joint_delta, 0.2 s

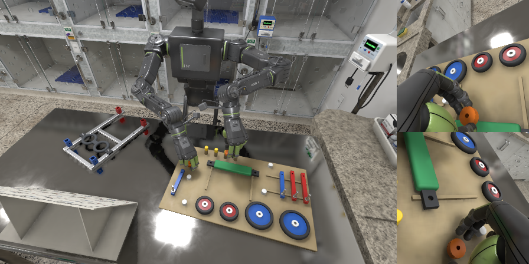R joints 68 4 -62 60 52 -62 9, 621 64 29, 0 1 -100, 77 64 1, 39, tips 15 19 124, 24 73 126, 6 73 125, -10 40 66, -21 39 59. L joints 98 36 -96 83 61 -78 74, 626 221 136, 0 0 -100, -92 -40 0, 18, tips 16 -28 124, 24 -63 125, 6 -61 125, -10 -43 56, -22 -42 51. Torso joints 440. Base. Camera 1151 177 725, -72 -10 -69, -15 99 1

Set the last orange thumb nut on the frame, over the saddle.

R497500499501498502500492t500503500i500494500m500495500r500500500l500500500 L500500500500500500500485t502482494i498510497m499507497r500500500l500500500
